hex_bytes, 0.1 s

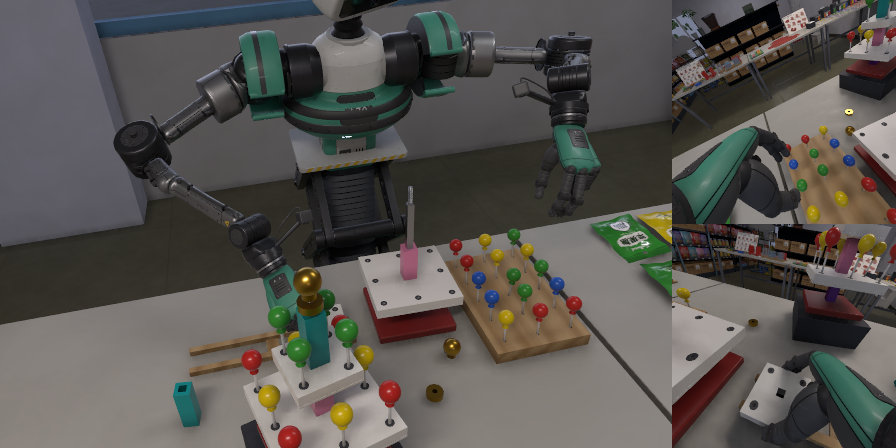R -67 720 730, 44 89 10, 22 0 -97, 79, tips 16 2 125, 24 96 127, 6 95 125, -10 41 59, -21 40 53. L 358 532 830, -26 96 -5, -20 0 98, 46, tips 15 -16 124, 23 -77 126, 7 -78 125, -10 -40 66, -21 -39 59. Base. Camera 754, -3 56 83, 100 6 0

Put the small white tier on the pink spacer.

8847F77307F880081D540800800800800800800800800800800800800800800800800800800800800800850800800800800800800800800800800800800800800800800800800
